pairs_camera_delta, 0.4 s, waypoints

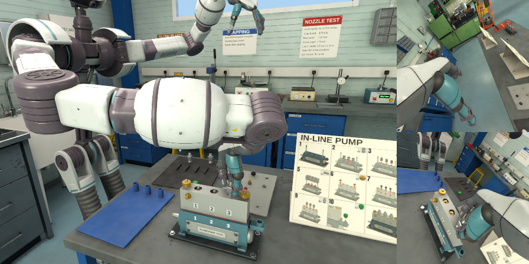R 92 148 657, 3 95 31, -24 -30 92, 35, tips 22 30 153, 33 85 155, 9 86 154. L 216 -468 1099, 2 95 32, -99 -1 10, 119, tips 21 14 152, 30 -130 154, 6 -130 154. Base. Camera 540, -3 -95 -32

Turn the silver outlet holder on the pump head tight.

R: position x=-1 y=-1 z=-1 grip=-7 thumb thumb_x=+0 thumb_y=+5 thumb_z=+0 index index_x=+0 index_y=-4 index_z=+0 middle middle_x=+0 middle_y=-4 middle_z=+0 | L: position x=+0 y=+0 z=+0 | base forward=+0 left=+0 turn_left=+0.0
